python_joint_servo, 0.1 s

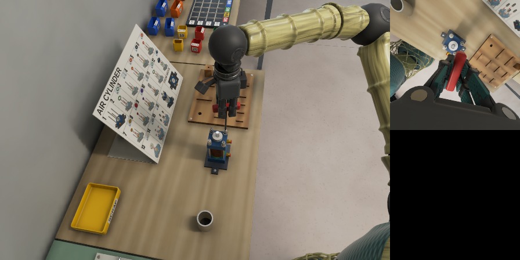R joints 127 48 82 106 -61 -103 -157, 632 -204 248, -1 -1 -100, 60 -80 0, 16. Torso joints 453. Base. Camera 403 276 921, 33 -46 -83, -86 -51 -7
arm.servo_j([2.216, 0.846, 1.437, 1.858, -1.057, -1.793, -2.739])
arm.gripper.move(0.016)
torso.move(0.453)
base.move(0.000, 0.000, 0.000)

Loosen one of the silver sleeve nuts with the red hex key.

arm.servo_j([2.209, 0.852, 1.446, 1.863, -1.060, -1.789, -2.813])
arm.gripper.move(0.000)
